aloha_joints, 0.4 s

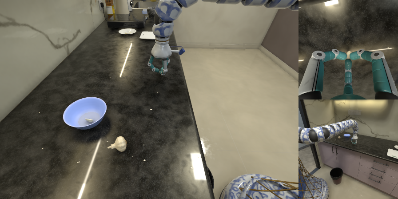R joints 5 31 -23 0 3 -31 -55, 818 185 882, 0 0 -100, -10 100 0, 9, tips 0 -13 132, 11 6 132, -11 6 132. Torso joints 513. Camera 382 658 1272, 55 -50 -66, -67 -74 0
[0.094, 0.546, -0.398, -0.002, 0.045, -0.537, -0.966, 0.06, 0.000, -0.013, 0.132, 0.011, 0.006, 0.132, -0.011, 0.006, 0.132, 0.513]

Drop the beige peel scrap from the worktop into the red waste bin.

[0.092, 0.507, -0.396, 0.053, -0.040, -0.581, -0.976, 0.00, 0.000, -0.011, 0.131, 0.008, 0.004, 0.130, -0.008, 0.004, 0.130, 0.510]
